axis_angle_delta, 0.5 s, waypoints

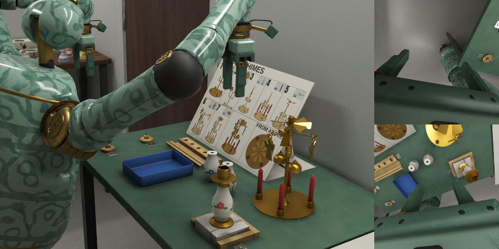R 483 -348 300, 0 -1 -100, -23 -97 1, 60. L 390 366 203, 0 0 -100, 0 -100 0, 110. Base. Camera -239 -1266 636, 51 79 -35, 84 -54 1

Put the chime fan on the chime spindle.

done
